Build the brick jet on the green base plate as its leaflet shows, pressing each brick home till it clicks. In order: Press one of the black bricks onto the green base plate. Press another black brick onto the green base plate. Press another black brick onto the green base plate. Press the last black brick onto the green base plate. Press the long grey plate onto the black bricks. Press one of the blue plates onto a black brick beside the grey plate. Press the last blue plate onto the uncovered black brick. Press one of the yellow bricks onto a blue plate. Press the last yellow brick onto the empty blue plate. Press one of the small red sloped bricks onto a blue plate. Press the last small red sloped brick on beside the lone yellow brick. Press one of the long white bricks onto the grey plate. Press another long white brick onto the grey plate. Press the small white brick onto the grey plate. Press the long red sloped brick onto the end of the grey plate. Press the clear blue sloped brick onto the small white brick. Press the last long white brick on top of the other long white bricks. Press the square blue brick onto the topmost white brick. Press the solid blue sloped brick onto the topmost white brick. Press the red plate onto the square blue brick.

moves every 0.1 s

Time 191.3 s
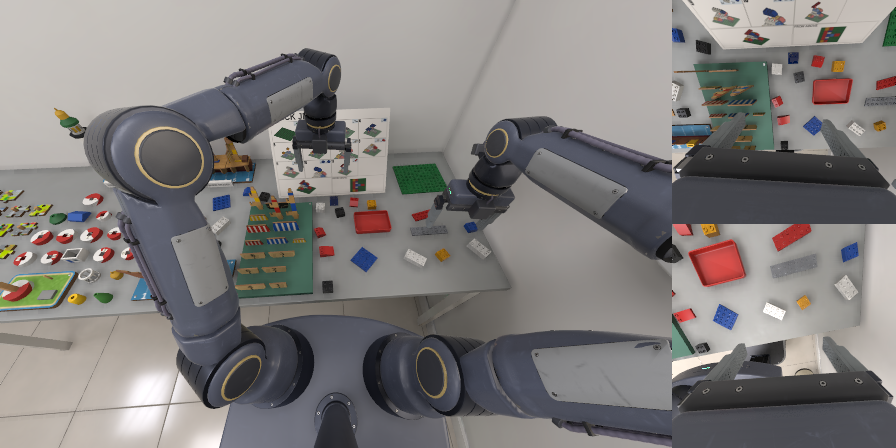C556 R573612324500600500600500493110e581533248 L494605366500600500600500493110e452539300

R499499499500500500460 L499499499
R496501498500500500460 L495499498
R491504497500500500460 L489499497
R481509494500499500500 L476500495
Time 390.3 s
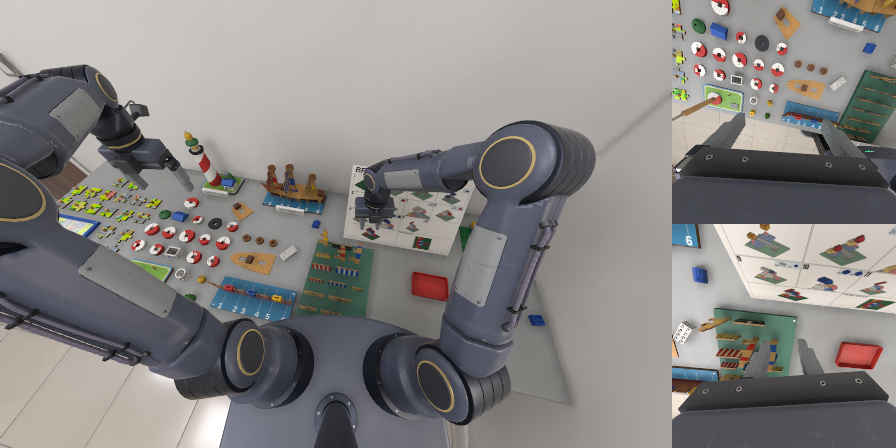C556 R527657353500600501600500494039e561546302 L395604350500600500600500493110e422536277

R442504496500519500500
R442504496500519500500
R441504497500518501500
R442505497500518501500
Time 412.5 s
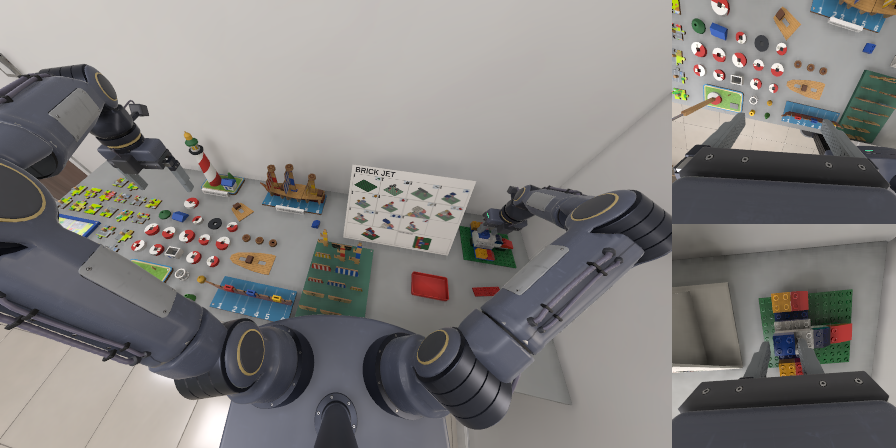C556 R643676360504599517598500479039e611572295 L395604350500600500600500493110e422536277

R488461500500497500506
R482452501500495500500
R476450502499494500500
R472450503499493500500
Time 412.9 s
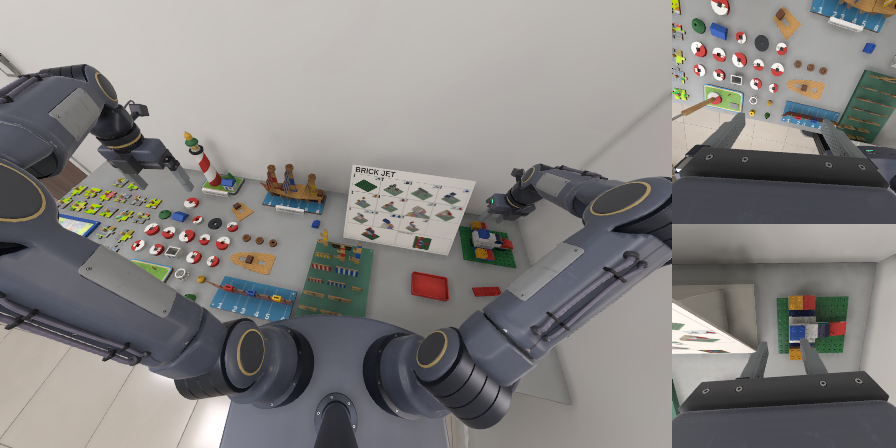C556 R635657361503599516599500487045e605560291 L395604350500600500600500493110e422536277

R469453504499492500500
R463458505499490500500
R456465505499488500500
R450476506498487500500
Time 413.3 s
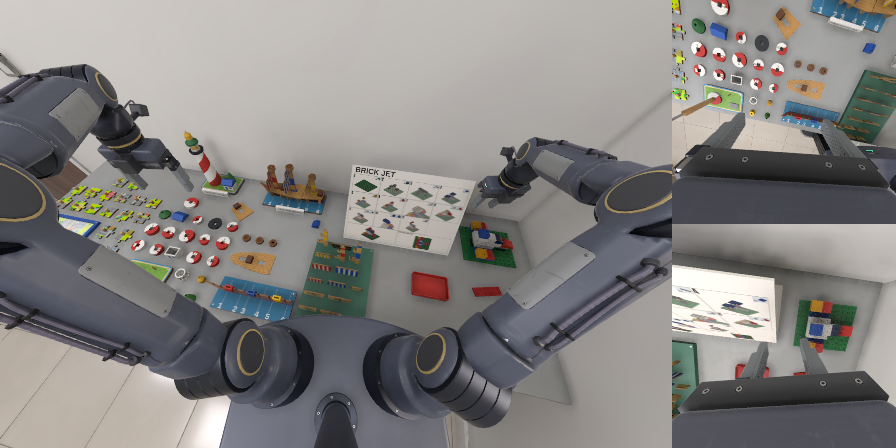C556 R619641363500599515600499502045e598551286 L395604350500600500600500493110e422536277

R446483507498486500500
R444491507498486500500
R445496507499485500500
R445499507498485500500
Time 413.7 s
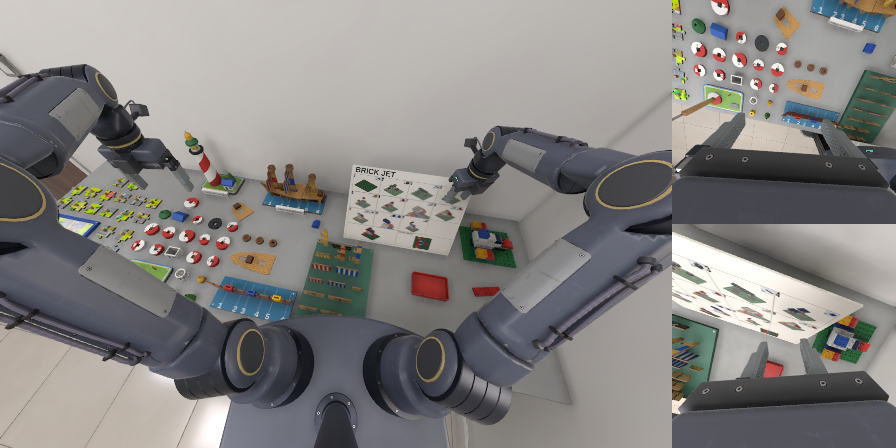C556 R596638367498599513597499523045e592548288 L395604350500600500600500493110e422536277

R444499507498485500500
R444499507498486500500
R444500507499486499500
R445500507499486499500
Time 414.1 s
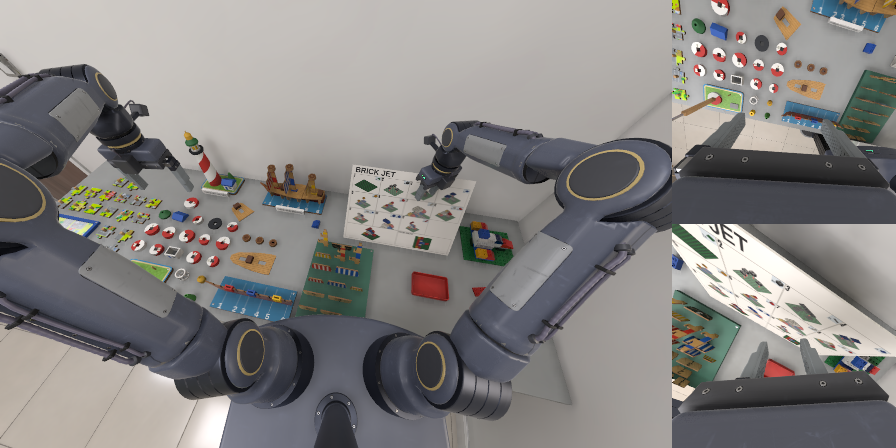C556 R572638371497600509590499543045e586548293 L395604350500600500600500493110e422536277

R445500507499485499500
R446500507498485500500
R444500508498485500500e482510522
R446501507499486499500e480511522
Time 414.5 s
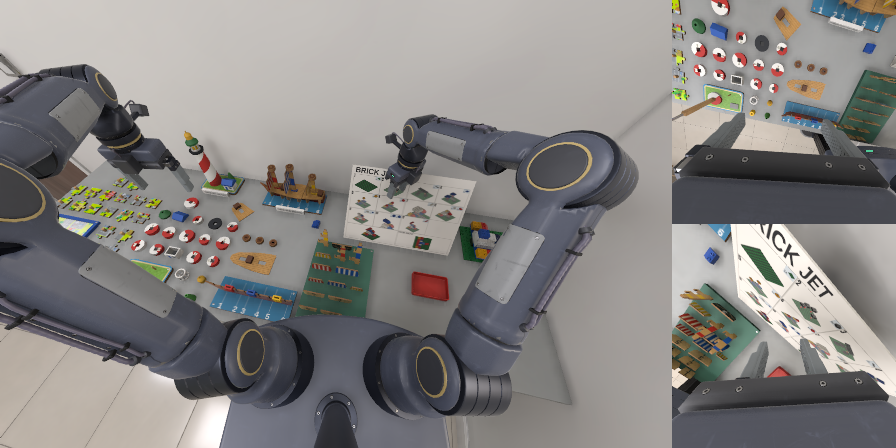C556 R549638375496600506579500561045e578550301 L395604350500600500600500493110e422536277

R444502507499485499500
R444504507499485499500
R446505507499486499500
R446507507500486499500
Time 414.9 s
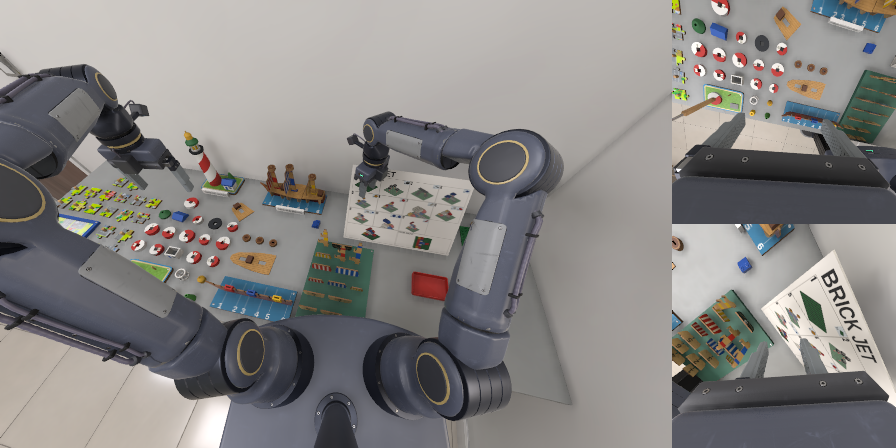C556 R526640378497600503564499576045e567556311 L395604350500600500600500493110e422536277

R446511507500485499500
R451520507499487499500
R454529507499488499500
R462536506500490499500
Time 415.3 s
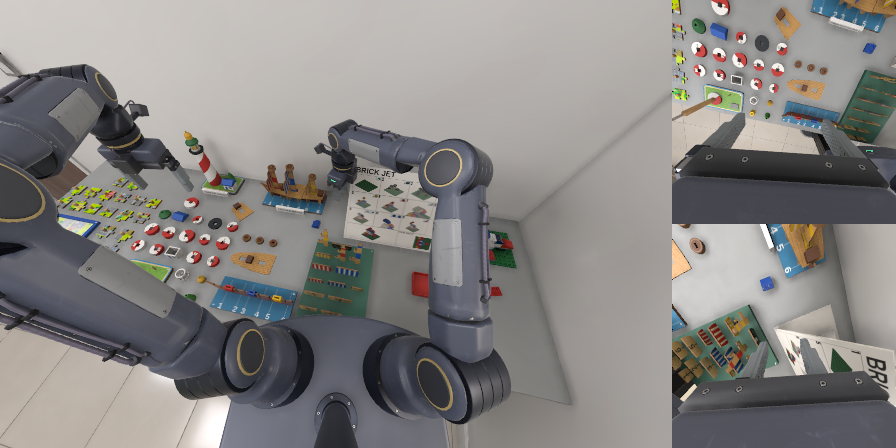C556 R505650382499600501549499587045e553565320 L395604350500600500600500493110e422536277

R466542504500490499500
R471545504500492500500
R472548504500492500500
R472547504501492499500
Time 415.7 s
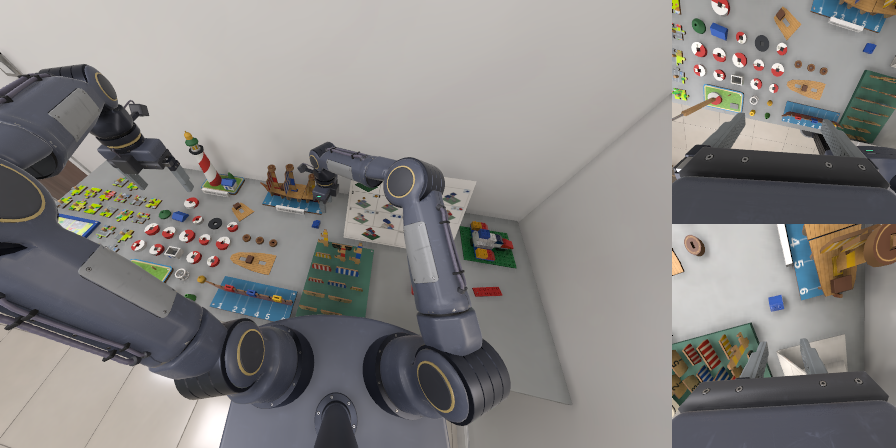C556 R492669384500600500538500593045e541580327 L395604350500600500600500493110e422536277

R472546504501492499500
R474543503500493500500
R479538503500494500500
R488528501
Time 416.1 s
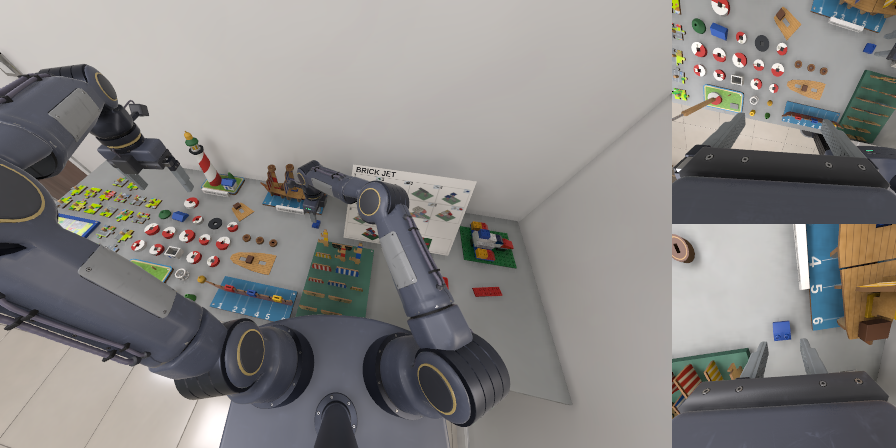C556 R482687386501600500529500596045e529597329 L396604350500600500600500493110e423536277

R495519500
R500508500
hold
hold
hold
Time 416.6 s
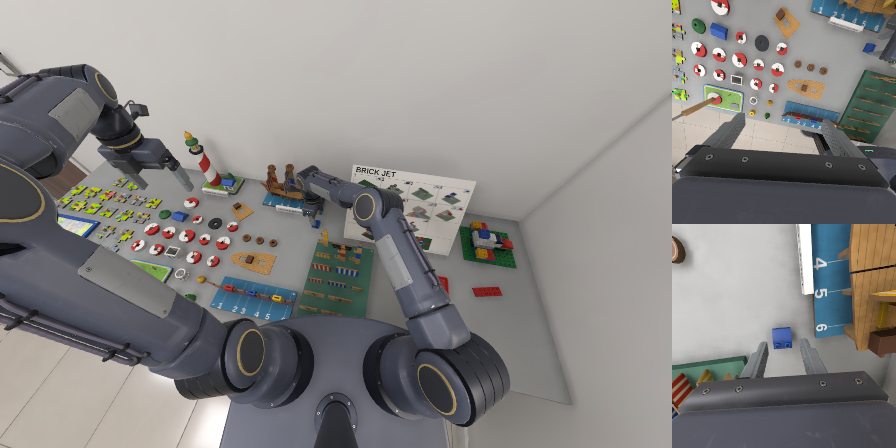C556 R482690386501600501529499596045e527601329 L396604350500600500600500493110e423536277

hold
hold
R502499498
hold
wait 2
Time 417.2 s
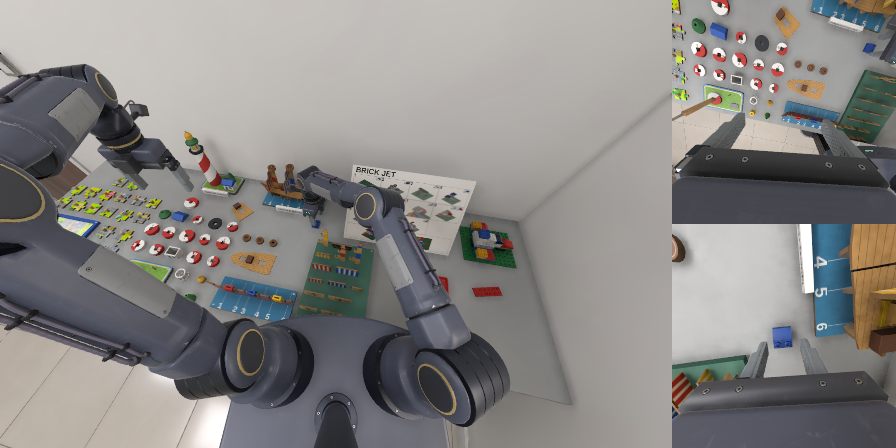C556 R482690386501600501529499596045e527601329 L396604350500600500600500493110e423536277

R501502499
R501507498500499500500
R502513497
R502516497
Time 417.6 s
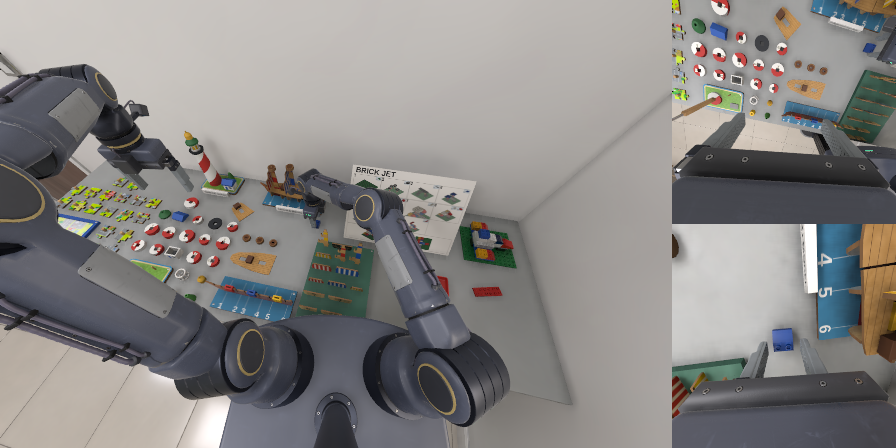C556 R482694386501600501528499596045e527603329 L396604350500600500600500493110e423536277

R502514498
R501509499500500500460
R501504499500500500460
R500501499500500501460
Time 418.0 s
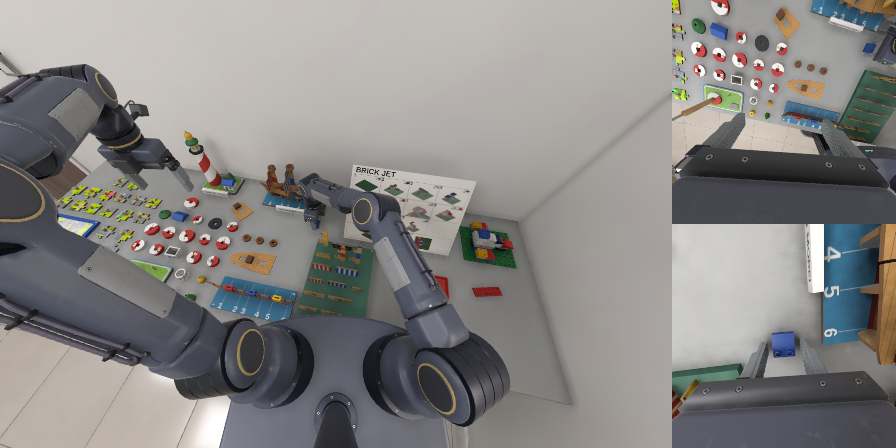C556 R482698386501600500528499596045e526606329 L396604350500600500600500493110e423536277

hold
hold
R501499499500500500465
hold
hold
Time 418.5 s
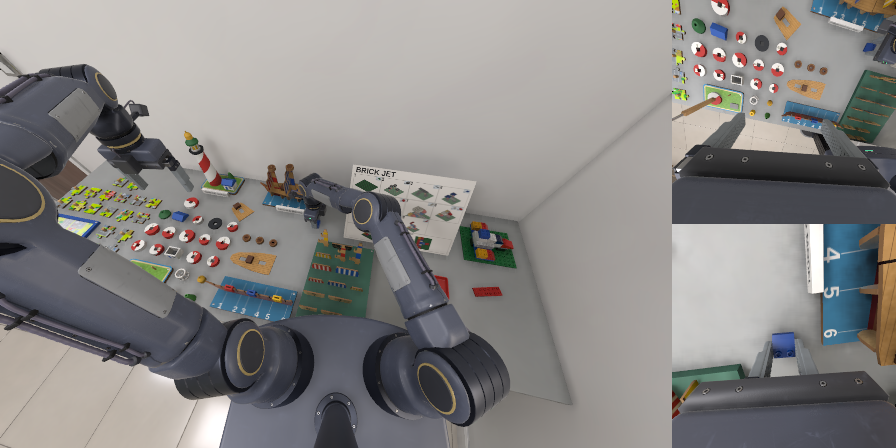C556 R482698386500600500528500596030e526606330 L396604350500600500600500493110e423536277

hold
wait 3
R501492499
R502484498500501500500
R507471495500504500500
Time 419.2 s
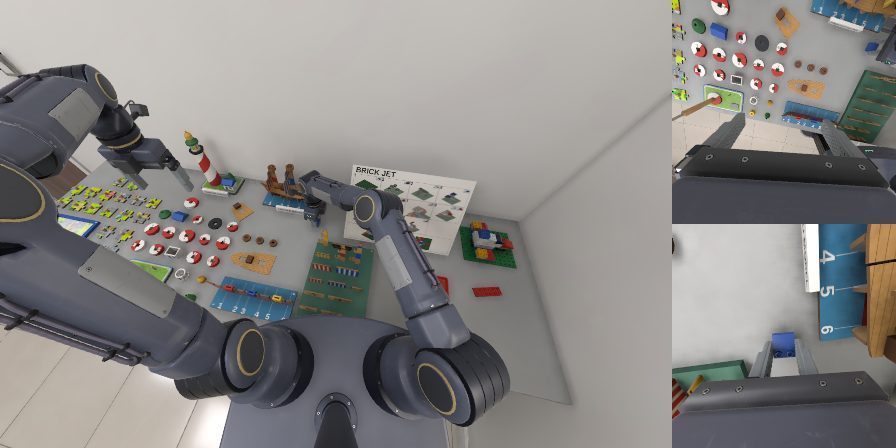C556 R483694385500600500529500596030e527603329 L396604350500600500600500493110e423536277

R514462490500507500500e520462500
R523455484500512500500e529451497
R530457479500516500500e532449493
R534460476500519500500
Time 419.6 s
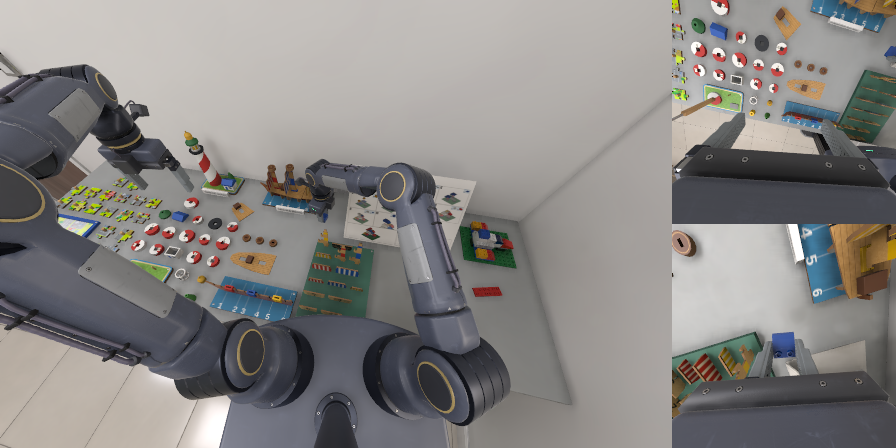C556 R492676379500600501546499589030e538584328 L396604350500600500600500493110e423536277

R536465476499519500500
R538474477499520500500
R538484478499520500500
R538491479499520500500
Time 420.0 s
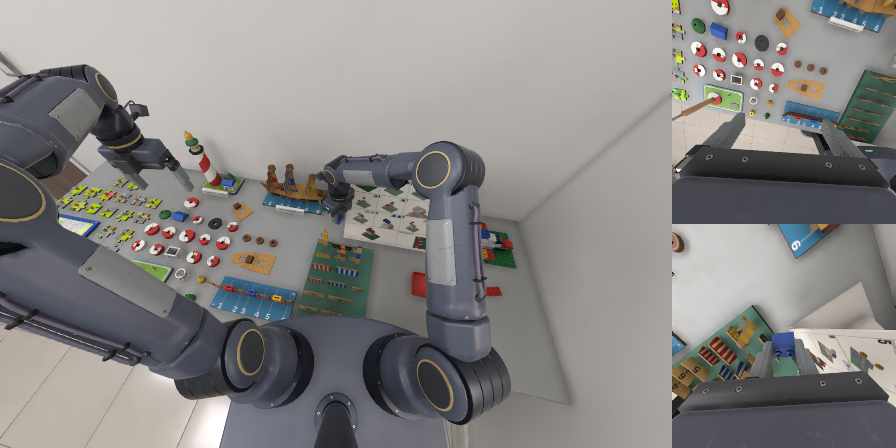C556 R507667369500600500570500572030e550567321 L395604350500600500600500493110e422536277

R537494481500520500500
R537496482500520500500
R539497483500520500500
R538497485500520500500
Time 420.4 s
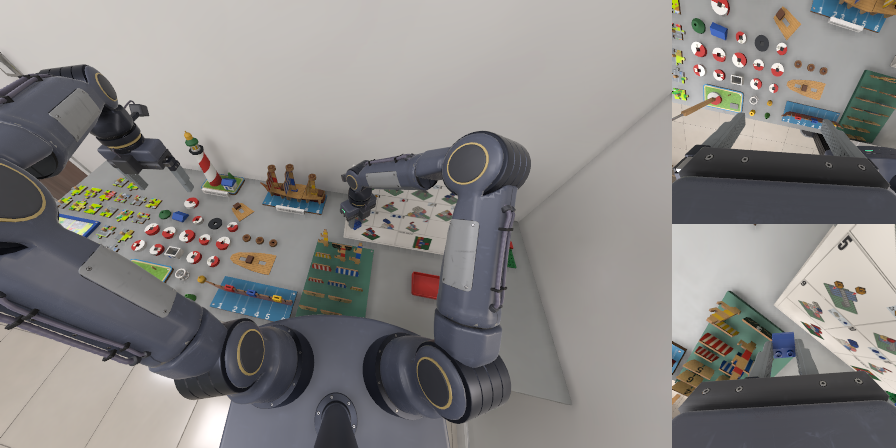C556 R523666362500600501587500549030e559558314 L395604350500600500600500493110e422536277

R538496486500520500500
R538496487500520500500
R539497488500520500500
R538497489500519500500
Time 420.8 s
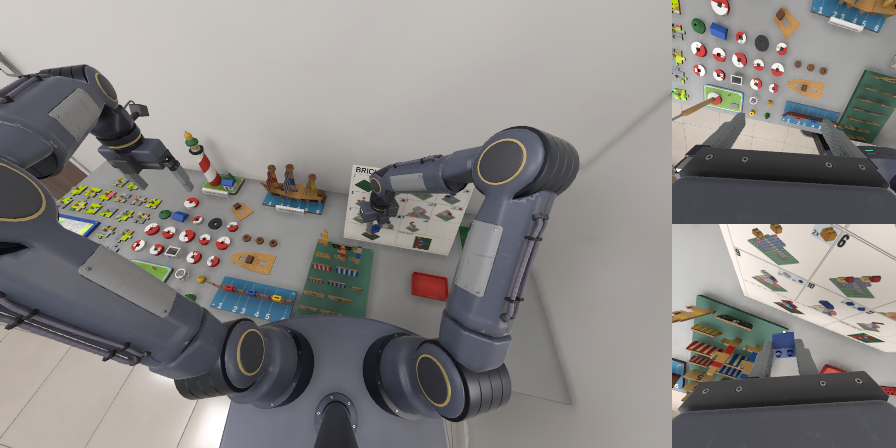C556 R538664357500600501598500521030e566552308 L395604350500600500600500493110e422536277

R539496488500520500500
R539496488500520500500
R539497488500520500500
R538497490500519500500
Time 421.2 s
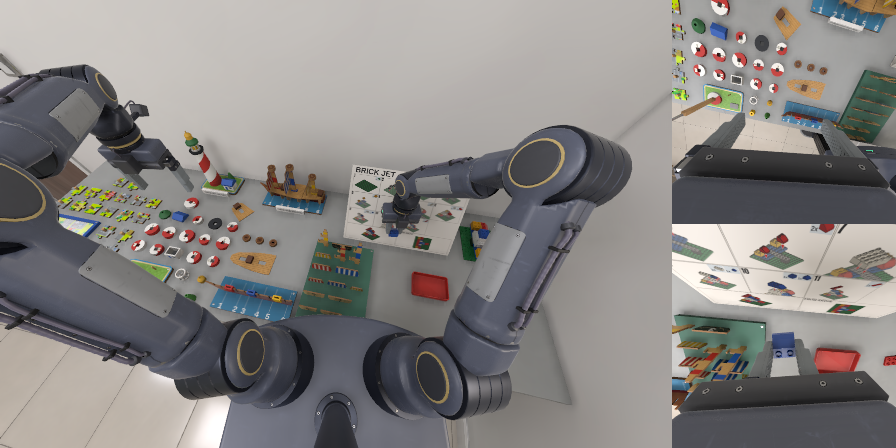C556 R554663352500600501600500493030e572548301 L395604350500600500600500493110e422536277

R539497491500520500500
R539496492500520500500
R539496494500520500500
R540496496500520500500
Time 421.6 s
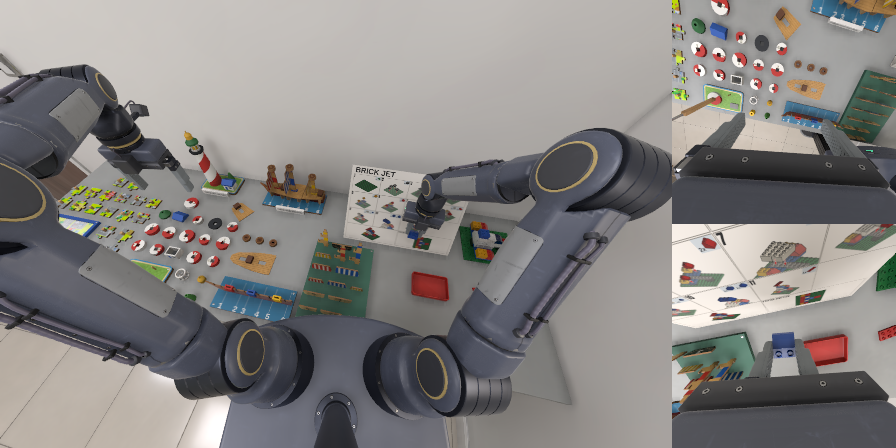C556 R570662349500600501593500464030e578546296 L395604350500600500600500493110e422536277

R539497497500519500500
R540497498500520500500
R539497498500520500500
R540496499500520500500e514503495
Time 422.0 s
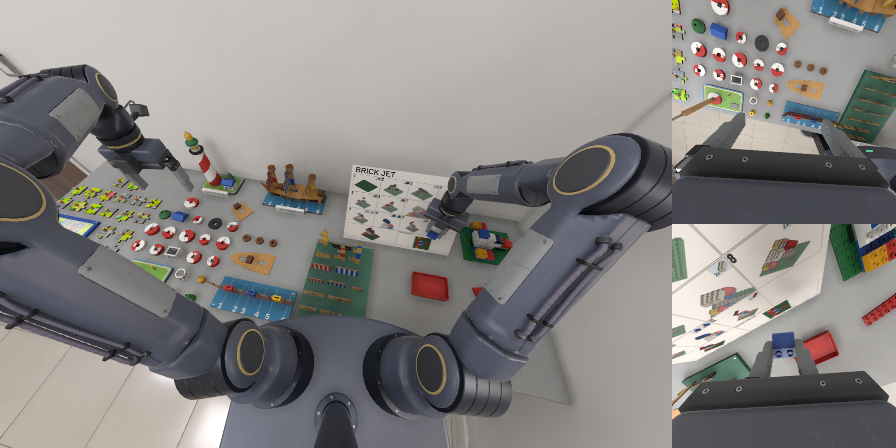C556 R587661348500600501579500439030e582546293 L395604350500600500600500493110e422536277

R539496499500519500500
R541497499500520500500
R539497499501520500500
R539497500501520500500
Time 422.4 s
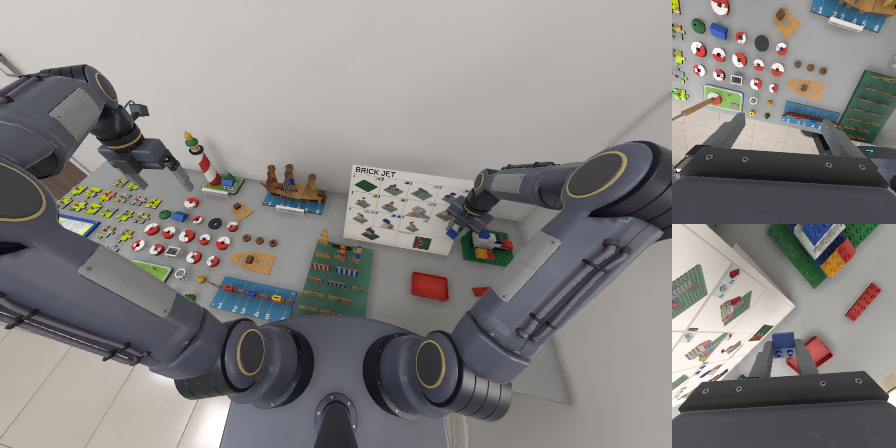C556 R603660348500600501558501418030e587548292 L395604350500600500600500493110e422536277

R540497501500520500500
R540499503500520500500
R541501504500520500500
R540506506500519500500
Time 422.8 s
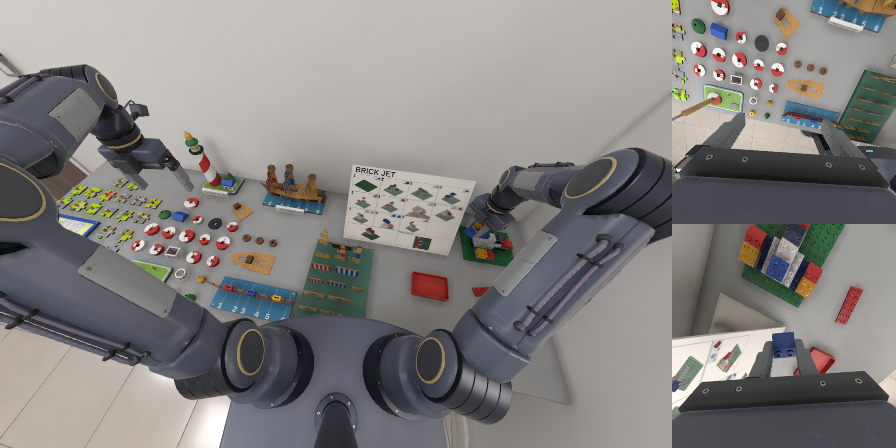C556 R620660350500600501532501405030e591552294 L395604350500600500600500493110e422536277

R541510508500520500500
R541514509500520500500
R540515510501519499500
R541516510501520499500
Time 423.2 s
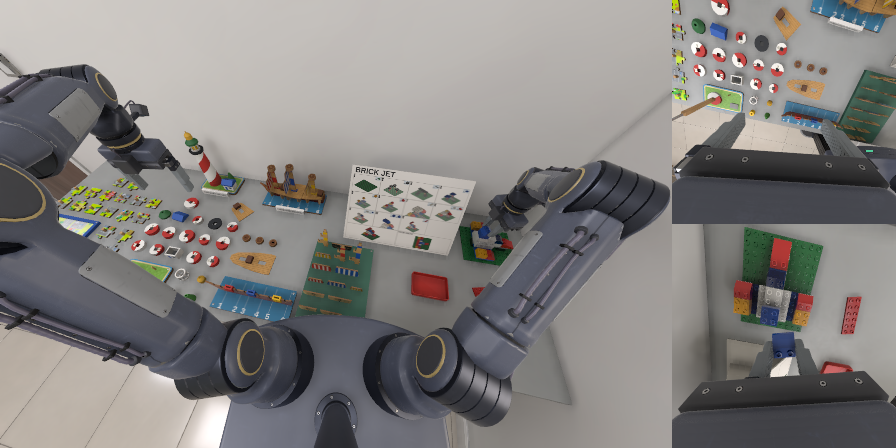C556 R638666354500600501504501400030e597562300 L395604350500600500600500493110e422536277

R540516511501519500500
R536518510500517500500
R529520507500514500500
R516519504501508499500
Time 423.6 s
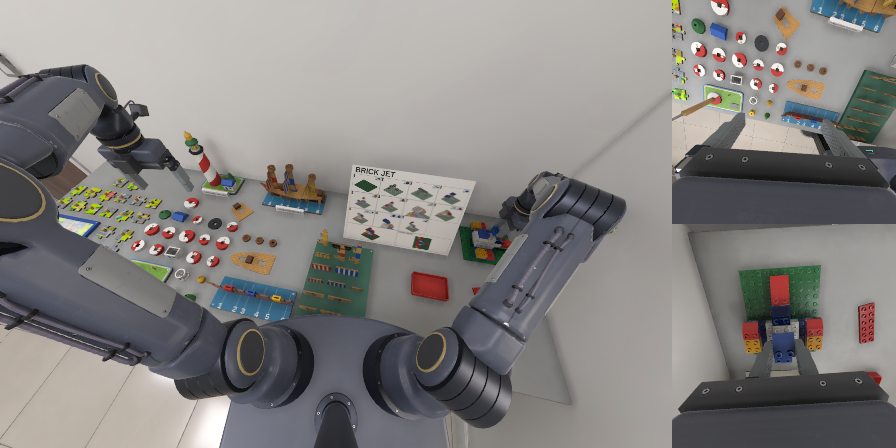C556 R651674357500600501481500402030e604576306 L395604350500600500600500493110e422536277

R506515501501503499500
R500508500
R500502499500500500500
hold
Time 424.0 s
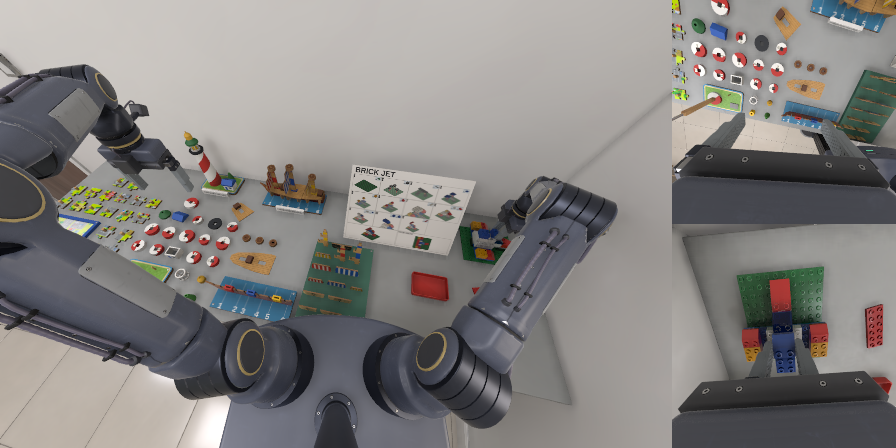C556 R652677358500600501479501402030e605580307 L395604350500600500600500493110e422536277

R499499499
hold
hold
R499499500
R498499500
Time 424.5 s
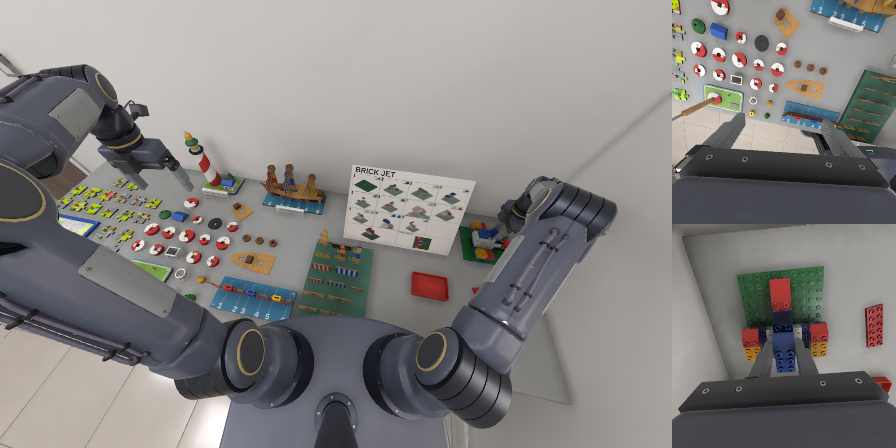C556 R652677358500600501480501402030e605580307 L395604350500600500600500493110e422536277

hold
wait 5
R498500499
R497502500
R497503500499500500500
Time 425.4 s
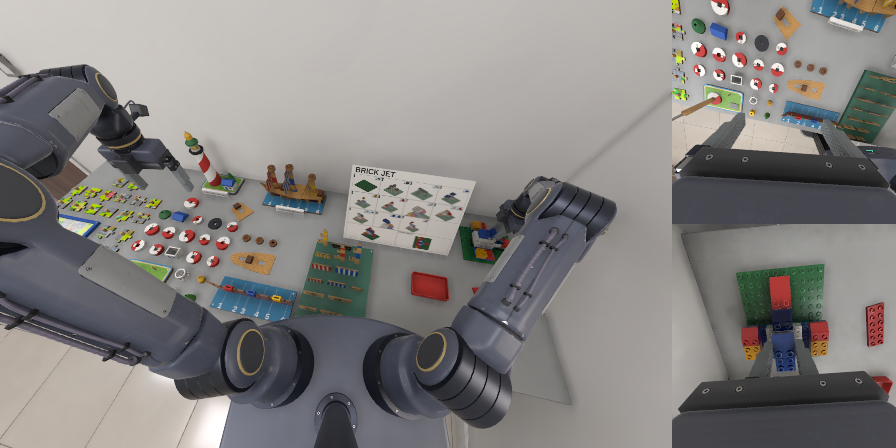C556 R651678358500600501480501402030e604580308 L395604350500600500600500493110e422536277

R498503499
R498503499
R499503499
R500503499
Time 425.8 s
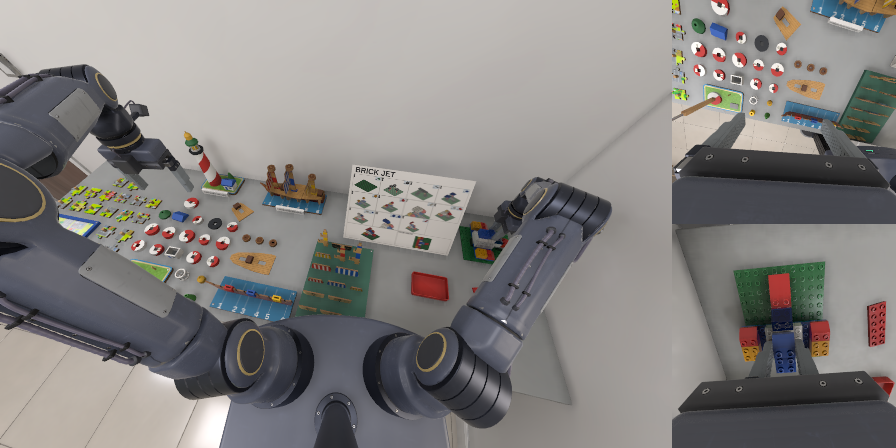C556 R650679358500600500480500402030e604581308 L395604350500600500600500493110e422536277

R500503499
R499506499
R499510498
R499512498
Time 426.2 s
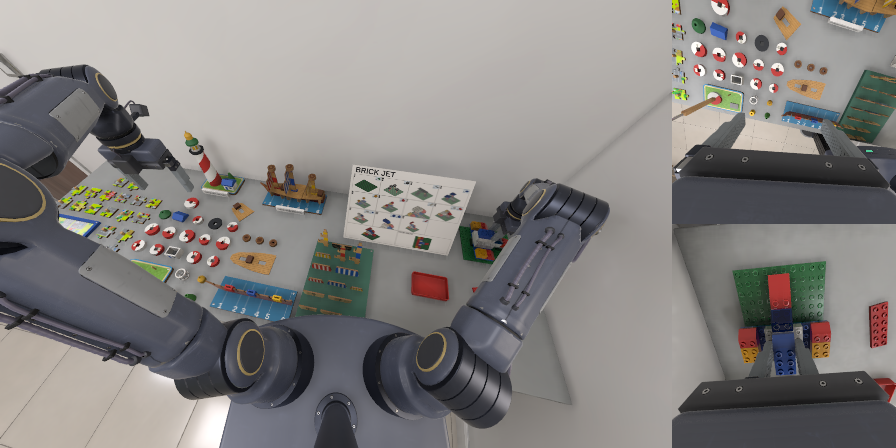C556 R651681358501600500480500402030e605582309 L395604350500600500600500493110e422536277

R498512498500500501500
hold
hold
hold
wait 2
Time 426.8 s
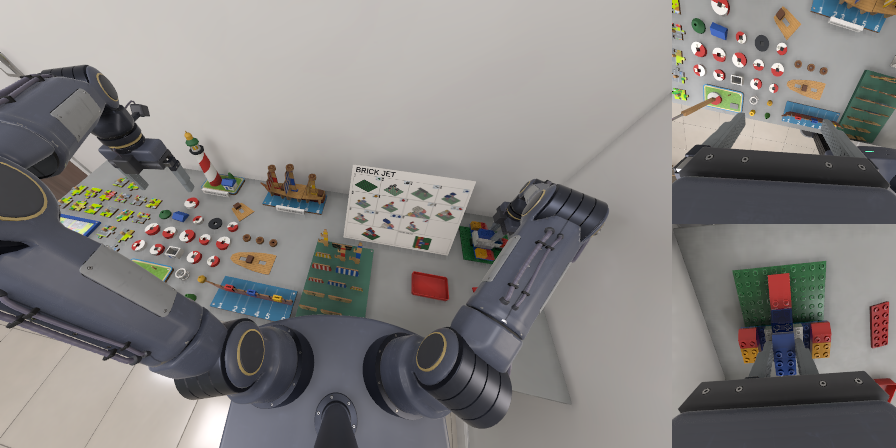C556 R651681359500600501479501402030e605582309 L395605351500600500600500493110e423536278

R499506498
R499500499500500501510
R499499499500500501509
hold
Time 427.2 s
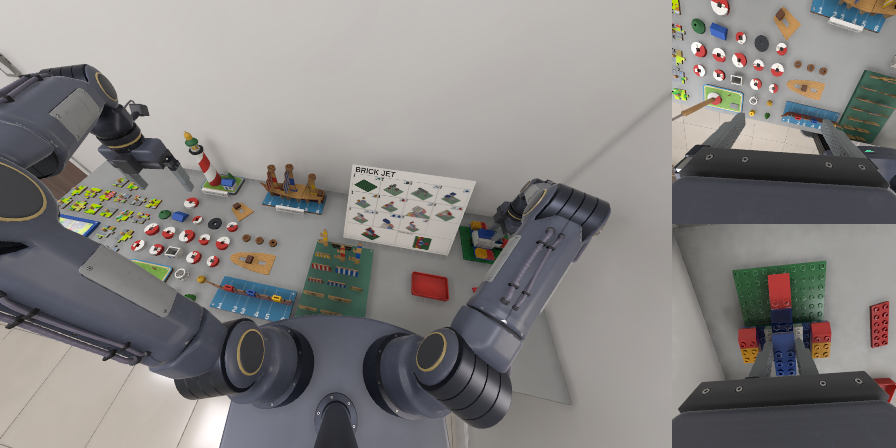C556 R650680358500600500479500402033e605581308 L395604350500600500600500493110e422536277

hold
hold
hold
R500498499
R500493499
